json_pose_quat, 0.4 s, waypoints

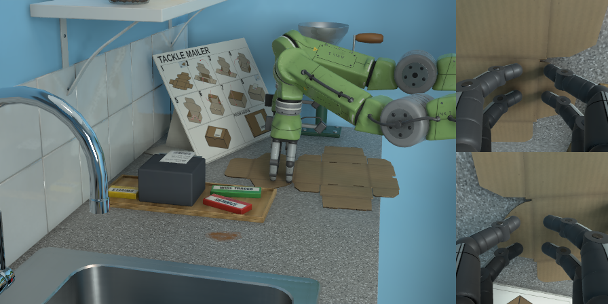R 628 -119 36, 1 9 -100, -25 97 8, 25, tips 18 -20 147, 18 21 147, -18 20 147, -18 -19 147. L 580 24 18, 6 1 -100, -25 97 0, 23, tips 19 20 146, 18 -19 146, -18 -20 147, -18 20 146. Base. Camera 121 1423 532, 37 -88 -30, -92 -40 1
{"right": {"position": [0.628, -0.119, 0.036], "rotation": [0.013, -0.123, 0.991, 0.043], "gripper": 0.025, "thumb": [0.018, -0.020, 0.147], "index": [0.018, 0.021, 0.147], "middle": [-0.018, 0.020, 0.147], "ring": [-0.018, -0.019, 0.147]}, "left": {"position": [0.580, 0.024, 0.018], "rotation": [0.028, -0.125, 0.992, 0.002], "gripper": 0.023, "thumb": [0.019, 0.020, 0.146], "index": [0.018, -0.019, 0.146], "middle": [-0.018, -0.020, 0.147], "ring": [-0.018, 0.020, 0.146]}, "base": [0.000, 0.000, 0.000]}

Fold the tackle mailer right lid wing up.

{"right": {"position": [0.664, -0.156, 0.025], "rotation": [-0.010, -0.121, 0.988, 0.098], "thumb": [0.018, -0.021, 0.147], "index": [0.018, 0.020, 0.147], "ring": [-0.018, -0.020, 0.147]}, "left": {"position": [0.579, 0.025, -0.001], "rotation": [0.027, -0.126, 0.992, 0.004], "gripper": 0.000, "thumb": [0.019, 0.008, 0.142], "index": [0.018, -0.001, 0.140], "middle": [-0.018, 0.000, 0.139], "ring": [-0.018, 0.001, 0.139]}}
